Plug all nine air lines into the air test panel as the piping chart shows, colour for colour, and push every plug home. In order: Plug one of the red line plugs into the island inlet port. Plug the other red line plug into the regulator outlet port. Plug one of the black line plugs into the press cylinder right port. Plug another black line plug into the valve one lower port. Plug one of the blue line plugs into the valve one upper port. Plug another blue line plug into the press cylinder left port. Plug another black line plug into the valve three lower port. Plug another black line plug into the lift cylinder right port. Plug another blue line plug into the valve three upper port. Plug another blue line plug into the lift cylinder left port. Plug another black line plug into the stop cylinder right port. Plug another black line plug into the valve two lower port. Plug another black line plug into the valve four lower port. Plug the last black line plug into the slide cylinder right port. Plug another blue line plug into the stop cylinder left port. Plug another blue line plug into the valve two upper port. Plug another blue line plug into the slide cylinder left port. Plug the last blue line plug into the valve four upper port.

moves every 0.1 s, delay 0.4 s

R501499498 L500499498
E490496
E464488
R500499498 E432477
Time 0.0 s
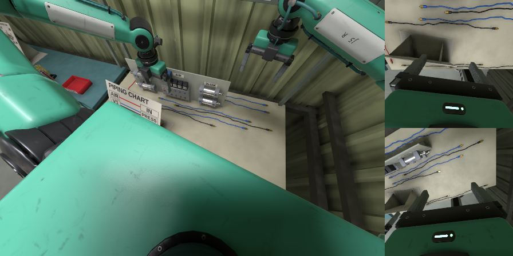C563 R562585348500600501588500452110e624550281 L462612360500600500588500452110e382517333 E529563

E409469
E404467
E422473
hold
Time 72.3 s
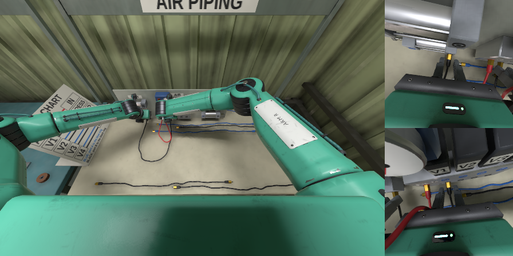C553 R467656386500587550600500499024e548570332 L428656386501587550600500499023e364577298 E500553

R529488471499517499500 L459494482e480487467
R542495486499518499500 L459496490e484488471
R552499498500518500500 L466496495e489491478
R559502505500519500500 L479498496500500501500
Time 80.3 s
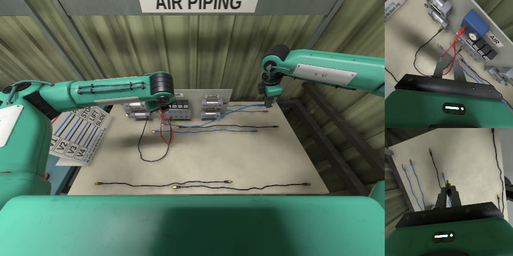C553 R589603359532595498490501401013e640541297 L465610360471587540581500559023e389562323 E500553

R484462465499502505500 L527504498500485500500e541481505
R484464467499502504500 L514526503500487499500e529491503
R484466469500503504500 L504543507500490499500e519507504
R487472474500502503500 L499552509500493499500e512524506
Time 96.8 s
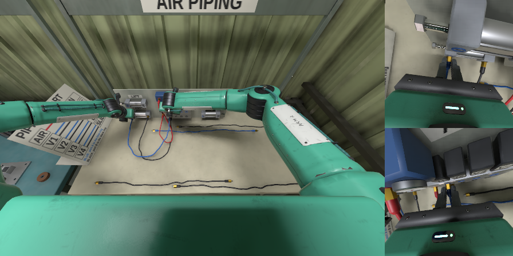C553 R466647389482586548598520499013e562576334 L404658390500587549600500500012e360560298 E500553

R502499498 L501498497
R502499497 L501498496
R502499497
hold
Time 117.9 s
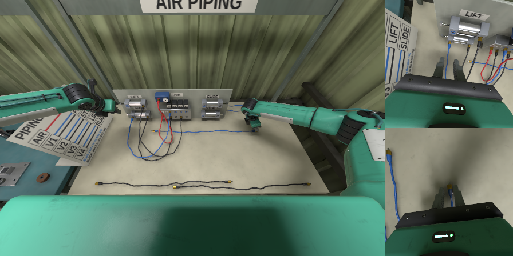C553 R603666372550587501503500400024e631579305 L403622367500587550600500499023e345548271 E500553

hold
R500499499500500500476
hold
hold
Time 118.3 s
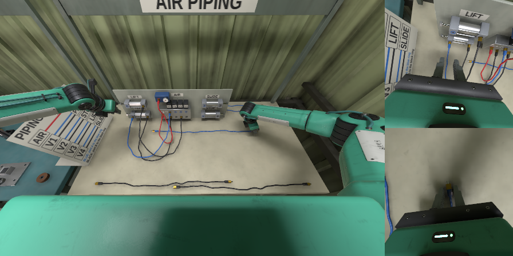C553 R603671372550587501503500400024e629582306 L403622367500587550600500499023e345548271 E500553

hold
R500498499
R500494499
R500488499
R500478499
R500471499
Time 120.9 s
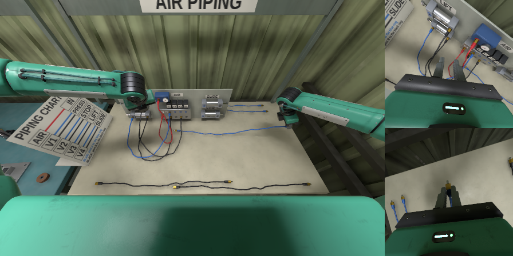C553 R636638354549587495489500401013e653564277 L448609362476587544588500548023e376535311 E500553

R519489486499503499500 L550484492500481500500e560494522
R510493491 L551484492500480500500e561496518
R503496496 L551485492500480500500e562488511
L550486493500481500500e564482505
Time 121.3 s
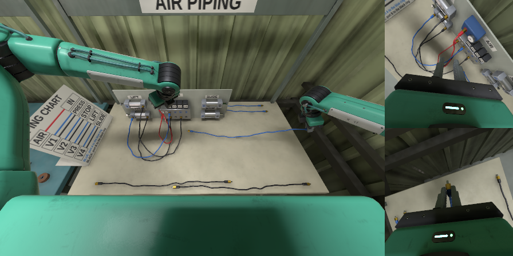C553 R650631345549587493484500401013e657561266 L468603359465586536573500569023e395531323 E500553

L544494494500481500500e559482500
L535506496500481499500e550494500
L520524500501483499500e534514504
L508540505501486499500e522528508
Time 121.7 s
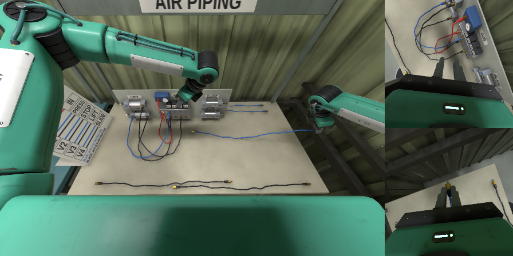C553 R654629342549587491482500402013e659560261 L490597356456586524549501587023e422527330 E500553

R498498500 L501550508500491500500e515535509
L499553509500495500500e513536508
L499555508e512535506
L500554508e510538505
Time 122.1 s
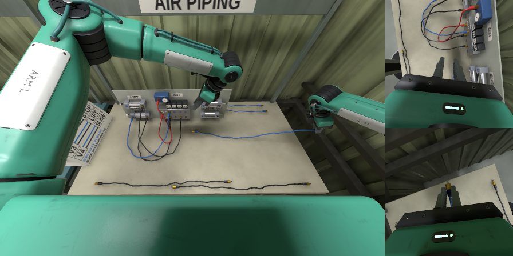C553 R654629342549587491482500402013e658560262 L503603356451586512524500597023e442525331 E500553

L500555509e508544504
L499554509500500499500e508543502
Re499501503 L498553509e511540500
L499547509e513535498
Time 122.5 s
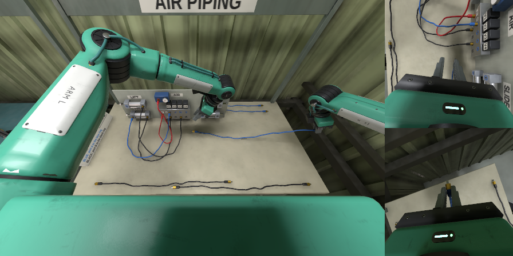C553 R654629342549586491482500402013e659560261 L504627360450586508517501599023e448539334 E500553

L499536506e510526497
L499524503
L499511501
L499503499
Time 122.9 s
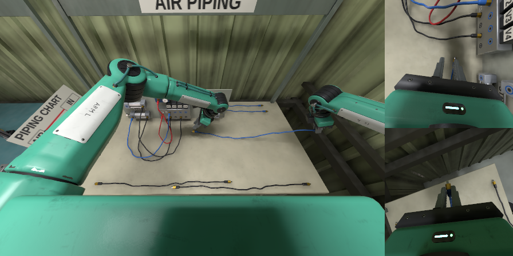C553 R654629342549586491482500402013e659560261 L504650364450586507517501599023e452557335 E500553

hold
hold
hold
hold
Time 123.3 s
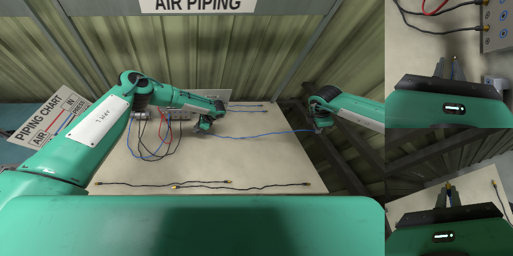C553 R654629342549586491482500402013e659560261 L504659366450586508517501599023e454565334 E500553

hold
R498498498 L498499499
L497499499
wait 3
L500505503
L501513508
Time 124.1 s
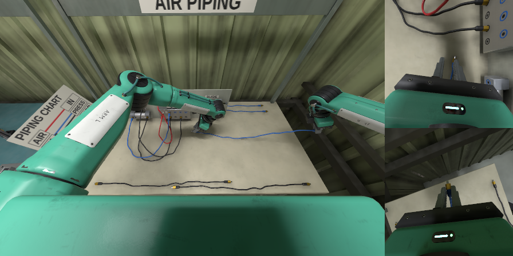C553 R654629341549586491482500402013e659560261 L503659366450587508517501599023e454565334 E500553

L502520511500501500500
L502522512e510530494
L501520509e505528493
L499515503e506518495
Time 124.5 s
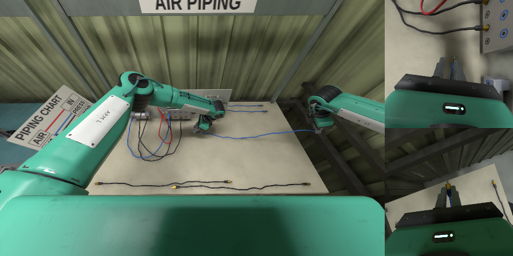C553 R654629341549586491482500402013e659560261 L503661367450586508517501599023e454566334 E500553

L499508500
L500504498
hold
hold
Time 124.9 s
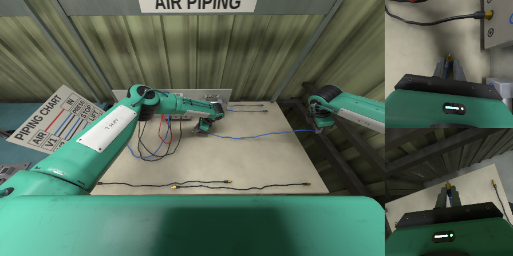C553 R654629341549586491482500402013e659560261 L504670371450586508518501598023e457576332 E500553

L498499500501500499476
hold
L499498499500500500500
hold
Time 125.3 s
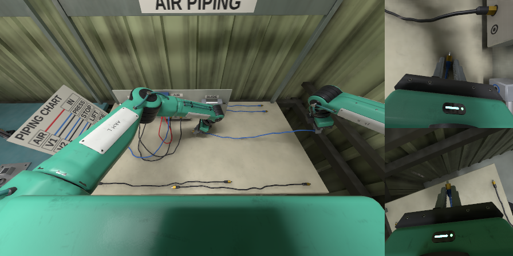C553 R654629341549586491482500402013e659560261 L505672372450586508518501598023e459578331 E500553

hold
L499494498
L499487497500502500500
L501475495500506500500
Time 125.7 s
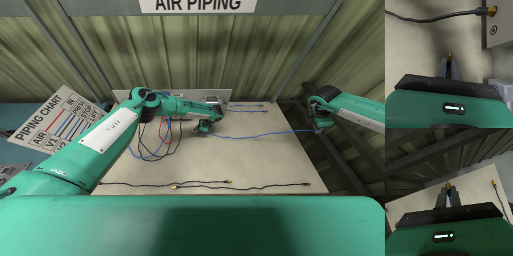C553 R654629341549586491482500402013e659560261 L505672372451587509518500598012e458578331 E500553

L504466491500510500500
L505463489500512500500e492469505
L505468489500512500500
L504478492500508500500
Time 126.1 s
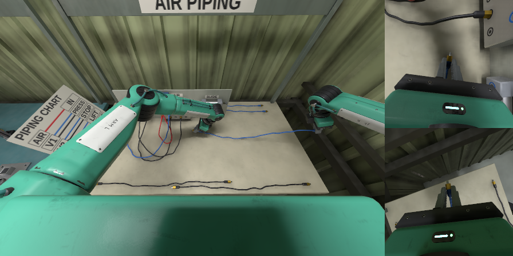C553 R654629341549586491482500402013e659560261 L505668371451587510520500598012e457576332 E500553

L501490496
L499497499500501500500
hold
L499499499500500500500
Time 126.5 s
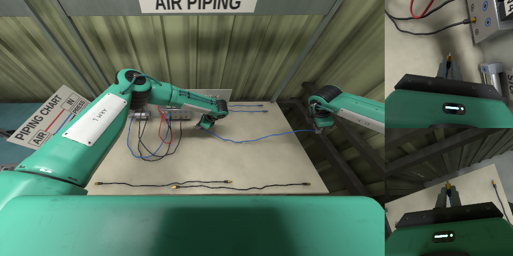C553 R654629341549586491482500402013e659560261 L507654367454587519537500593012e453564334 E500553

hold
R497498499 L498498498
R490498500501497500500 L493495496
R481498501501494500500 L486491494
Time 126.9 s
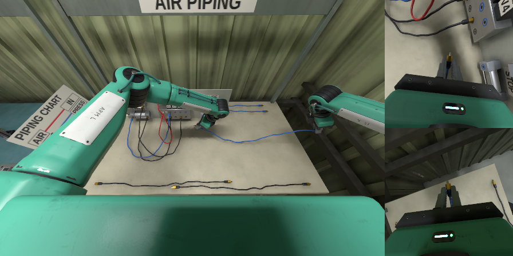C553 R654629341549586491482500402013e659560261 L508653367454587519538500592012e453562334 E500553

R466498502500490500500 L476485490
R453497503500487500500 L468479486
R446497504500485500500 L463476484e464476501
R443498505500484501500 L460475483e462475499
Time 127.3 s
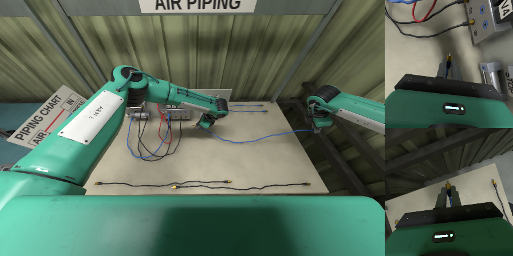C553 R651629342550587493485500401013e658560261 L506652366454587519538500592012e451562335 E500553

R443498505500483501500e490500527 L460474483499503501500e461476497
R443498505500483500500 L461474483499506501500e459475494
R443498505500483500500 L460476483500509500500e458475491
R442498504500483500500 L459477484500512500500
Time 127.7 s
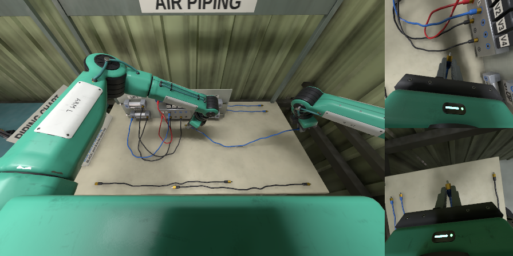C553 R632628344550586503505500400013e657561266 L493643361454587520538499592012e438554336 E500553

R442497504500484500500 L458479484499514500500
R442498505500484501500 L458480484499515501500
R441498505500483501500e475502537 L458480485500515501500e454480479
R442498505500483500500e472501537 L459481485500514500500e454481475
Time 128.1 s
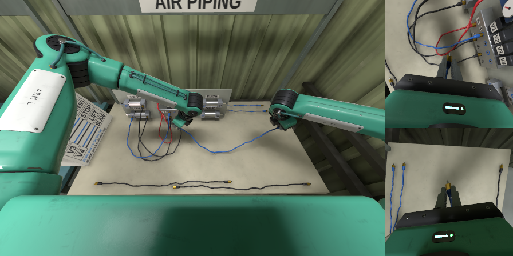C553 R607628347548586515530500405013e652562278 L476632354457587524548500588012e420542333 E500553

R442497504500483500500e469502537 L459481484500514500500e451483470
R442498504500483500500 L458481484500514500500e449487464
R442498504500483500500 L459480484500514500500e447494459
R441498504500483501500 L459480484500515500500e442508452
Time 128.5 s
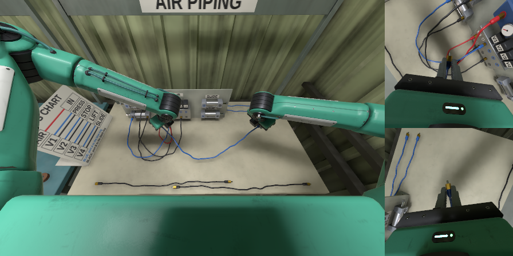C553 R583628349542587527553500415013e644564293 L459624348463587533567500575012e400534325 E500553

R442498504500483501500 L460481485500515500500e442514446
R442498504500483500500 L461483488500514500500e445523441
R442498504500483500500 L464489496501514500500
R442499504500483501500 L467497506500515500500e465527449
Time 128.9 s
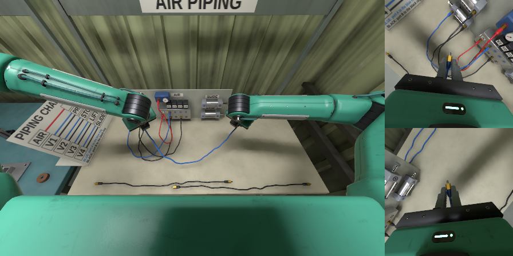C553 R558627352535586536573500431013e630564309 L441616341471587540581500558012e377528310 E500553

R443500507500483501500 L473506520500515501500e477526465
R445504509500483501500 L478514531501514501500e487519480
R447509514500483501500 L480518537501515500500
R449513518500483501500 L480517538500515500500
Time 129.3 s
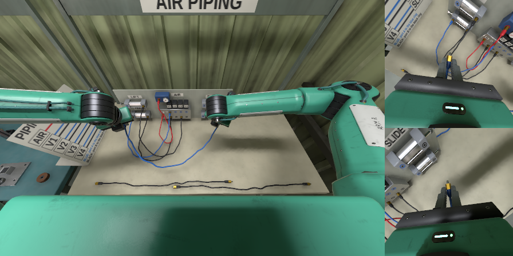C553 R533626354525587544587499452013e614565321 L425611339481587546592500539012e354536285 E500553

R451515520501483501500 L480518537500514500500
R451516521501484501500 L481518537501513500500
R455517522500487501500 L483518535501510500500e502509508
R461518522500490500500 L486518532501507500500
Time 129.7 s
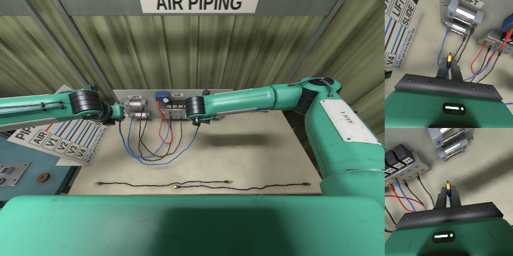C553 R509629359513587548597500475013e596566329 L415617352491587549598500518012e347545273 E500553

R473520521501494501500 L492519526
R485521521 L498518522500501500500
R495519518 L502516516
R501515513500500500500 L502512511
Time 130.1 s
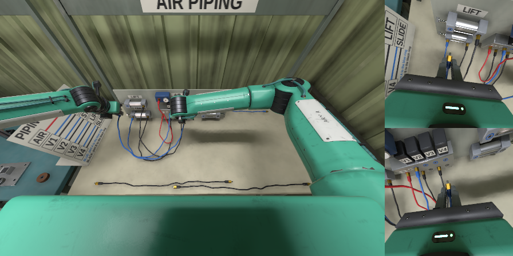C553 R486637370502587549600499497013e576570333 L405626369500587550600500500012e347549275 E500553

R503509507 L501507506
R502503503 L501502502
hold
hold
